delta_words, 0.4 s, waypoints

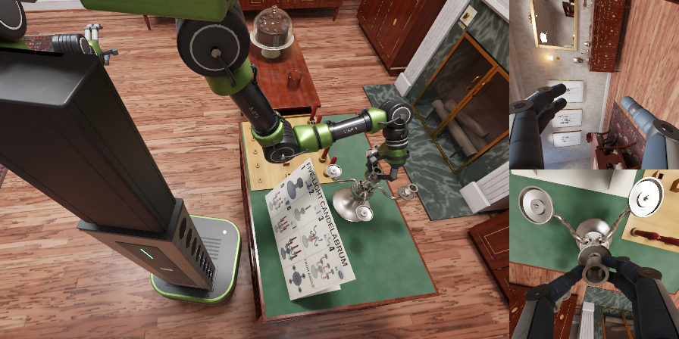R 447 764 473, -1 100 1, -44 -1 90, 19, tips 0 -18 144, 12 20 146, -12 16 146. L -559 585 926, -12 18 98, 2 98 -18, 80, tips 0 49 146, 12 -48 147, -12 -48 147. Base. Camera 1817, 2 85 53, 100 -2 0

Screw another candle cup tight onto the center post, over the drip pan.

R up 1 near 1 tipnear 1 cw 28 close 1t500499500i500501500m500501500 L right 0 tipaway 0 open 1t500500500i500500500m500500500 B500500500
